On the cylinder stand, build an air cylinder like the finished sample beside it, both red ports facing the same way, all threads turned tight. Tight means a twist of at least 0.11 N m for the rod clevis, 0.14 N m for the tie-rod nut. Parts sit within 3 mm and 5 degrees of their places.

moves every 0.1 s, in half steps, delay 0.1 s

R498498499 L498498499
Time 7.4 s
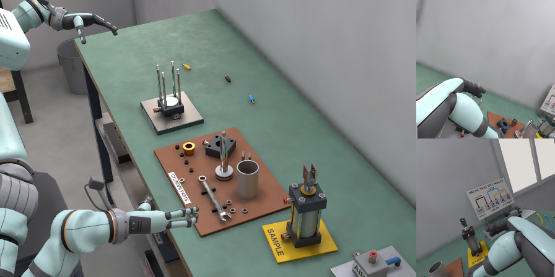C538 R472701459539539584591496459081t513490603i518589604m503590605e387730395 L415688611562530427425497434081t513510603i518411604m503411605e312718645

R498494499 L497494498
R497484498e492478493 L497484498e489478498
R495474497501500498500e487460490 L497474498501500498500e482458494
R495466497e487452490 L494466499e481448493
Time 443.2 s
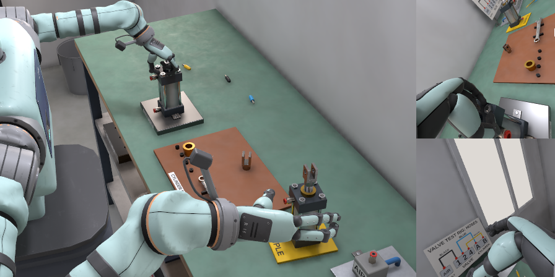C538 R524641397556539574581496441081t513490603i518589604m503590605e424652340 L457723614500600500402500521011t515478591i514444592m505464562e367675596

Lt500498500i500502500
Lt500496500i501505500
Lt500496500
Lt500497500i501505500
Lt500499500i500505500
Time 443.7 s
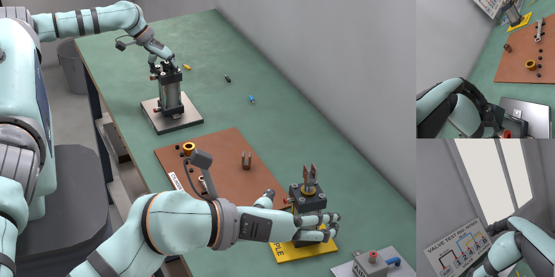C538 R524641397556539574581496441081t513490603i518589604m503590605e424652340 L457723614500600500402500520007t515475591i515447592m505464562e367675596

Lt500503500i500505500
Li500505500
Lt500498498i500503498
Lt501488494i502510493m500500498
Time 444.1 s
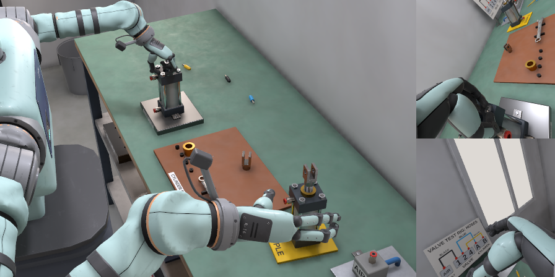C538 R524641397556539574581496441081t513490603i518589604m503590605e424652340 L457723614500600500402500520006t514476591i515452592m505464562e367675596

Lt502480490i504516488m501500497
Lt502480489i504517487
Lt503479488i505519486m500500497
Lm500500497
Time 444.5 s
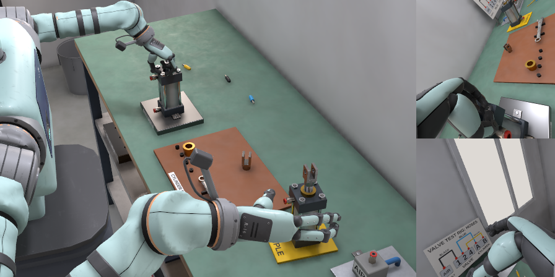C538 R524641397556539574581496441081t513490603i518589604m503590605e424652340 L457723614500600500402500520003t515473590i515452591m506464559e367675596

hold
Lm500500497
hold
L500498500500510500500
L501498498500522500500i505520485m500499498
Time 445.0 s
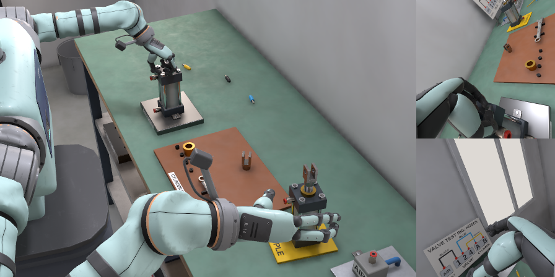C538 R524641397556539574581496441081t513490603i518589604m503590605e424652340 L457723614500600500402500520002t515473590i515452592m505464556e367675596

L501500498500526500500
L501500498500528500500
L499500497500528500500
L499500497500528500500
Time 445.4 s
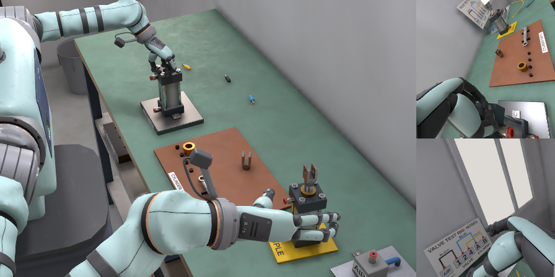C538 R524641397556539574581496441081t513490603i518589604m503590605e424652340 L457723614500600500408500538003t515473590i515452592m505463554e370675597

L499500497500528500500
L499500497500528500500
L499500497500528500500
L499502497500526500500
